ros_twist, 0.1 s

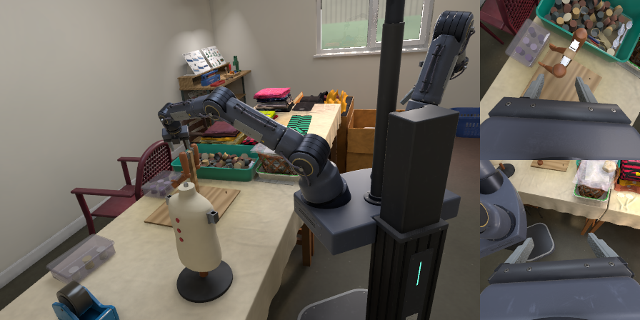R 281 -382 407, 23 65 -73, 94 -33 0, 110. L 620 563 301, 49 -11 -87, -22 -98 0, 62. Base. Camera -765 636 816, 88 -22 -41, -29 -95 -11

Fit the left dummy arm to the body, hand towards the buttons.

right_twist: {linear: {x: 0.000, y: 0.000, z: 0.000}, angular: {x: 0.00, y: 0.00, z: 0.00}}
right_gripper: {position: 0.110}
left_twist: {linear: {x: 0.050, y: -0.004, z: -0.088}, angular: {x: 0.00, y: 0.00, z: 0.00}}
left_gripper: {position: 0.062}
cmd_vel: {linear: {x: 0.000, y: 0.000}, angular: {z: 0.00}}
